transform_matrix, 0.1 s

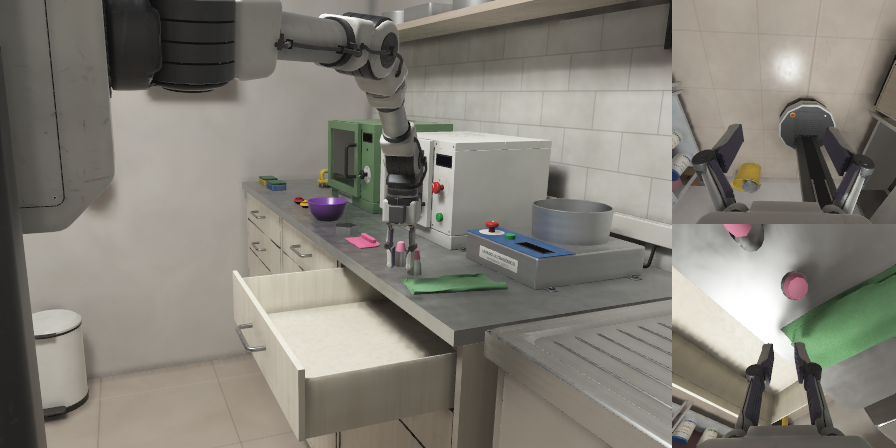R 463 -718 929, -2 1 -100, -66 -75 0, 27. L 564 248 1061, 0 0 -100, 0 -100 0, 96. Camera -584 -172 1276, 91 -35 -22, -35 -94 1
right matrix: 0.748 -0.664 -0.016 0.463 -0.663 -0.748 0.007 -0.718 -0.016 0.005 -1.000 0.929; gripper: 0.027
left matrix: 1.000 0.000 -0.003 0.564 0.000 -1.000 0.001 0.248 -0.003 -0.001 -1.000 1.061; gripper: 0.096

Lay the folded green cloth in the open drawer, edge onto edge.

right matrix: 0.891 -0.445 -0.088 0.443 -0.444 -0.895 0.025 -0.721 -0.090 0.017 -0.996 0.933; gripper: 0.039
left matrix: 1.000 0.000 -0.001 0.563 0.000 -1.000 0.001 0.247 -0.001 -0.001 -1.000 1.061
